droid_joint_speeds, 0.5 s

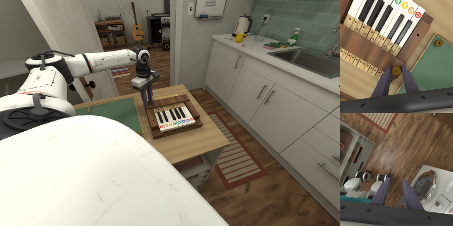R joints 88 70 -57 130 -70 113 -116, 310 -290 1075, 0 0 -100, -1 -100 0, 40. L joints 56 84 -61 88 -93 86 -70, 397 550 901, 0 0 -100, -96 -29 0, 32. Torso joints 377. Base. Head 48 44. Camera 125 61 1350, 48 53 -70, 75 -67 0

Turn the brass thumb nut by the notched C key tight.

[0.00, 0.00, 0.00, 0.00, 0.00, 0.00, 0.00, 0.69, 0.06, 0.00, -0.06, -0.01, 0.01, 0.00, 1.99, 0.75, 0.000, 0.000, 0.000, 0.000, 0.00, 0.00]
